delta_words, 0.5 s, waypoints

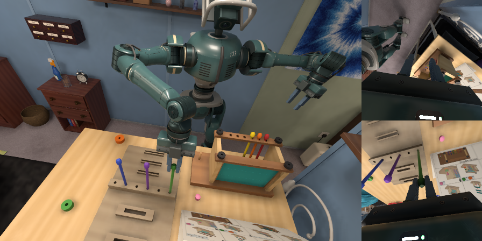R 20 475 278, -4 96 -26, 99 0 -14, 17. L 561 424 604, -20 98 -4, 22 1 -97, 39. Base. Camera 719, 6 69 72, 100 -9 0

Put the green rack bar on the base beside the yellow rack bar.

R right 85 up 125 away 77 tipnear 1 ccw 13 tipleft 1 close 17 L right 0 B500500500
